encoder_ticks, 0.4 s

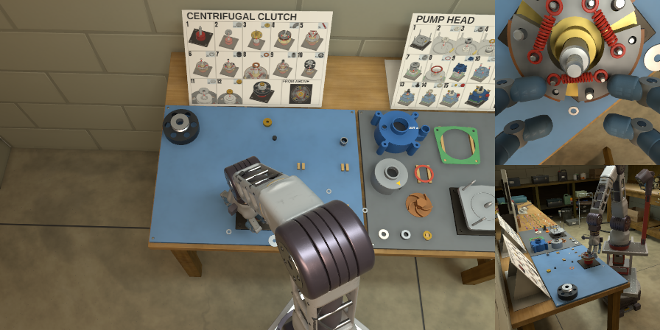R joints 24 10 135 1 34 163, 632 -147 65, 0 1 -100, -99 13 0, 45, tips 18 -31 131, 18 30 130, -18 30 130, -18 -30 130. Torso joints 346. Base. Camera 400 123 1199, 26 -31 -92, -77 -64 0
2324,2166,3587,2054,2441,3898,45,18,-31,131,18,30,130,-18,30,130,-18,-30,130,346,0,0,2048

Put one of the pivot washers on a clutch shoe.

2307,2143,3583,2053,2467,3910,35,18,-24,131,18,25,130,-18,25,130,-18,-25,130,346,0,0,2048
